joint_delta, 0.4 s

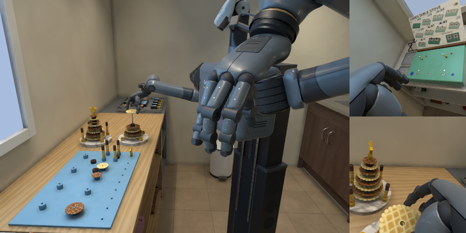R joints -45 39 49 121 47 -65 51, 280 -664 196, 29 14 -95, 43 -90 -1, 45, tips 16 4 123, 27 88 125, 6 44 66, -13 42 58. L joints 80 139 -62 114 -71 72 -160, 394 441 476, 0 0 -100, -94 -34 0, 96, tips 17 13 122, 29 -106 123, 6 -107 125, -18 -107 121. Torso joints 740. Base. Camera 599 706 596, -38 -87 -30, -92 40 1

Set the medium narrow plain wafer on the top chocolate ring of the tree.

R505489480491484517497485t501506500i500494500m500500500r500500500 B500500500
